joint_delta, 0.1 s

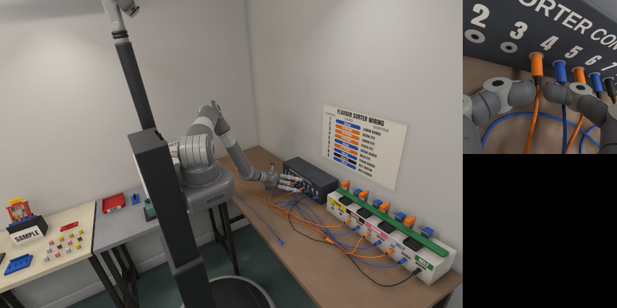R joints -61 81 -23 108 81 -50 88, 606 144 40, 82 -34 -47, -10 -88 47, 6, tips 0 -16 158, 30 117 163, 0 13 160, -30 116 165. Torso joints 924. Base. Camera -148 -779 882, 36 82 -45, 88 -46 -14

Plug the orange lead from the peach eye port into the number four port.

R491468501531484505499508t500496501i500507494m500504500r500507494 B500500500
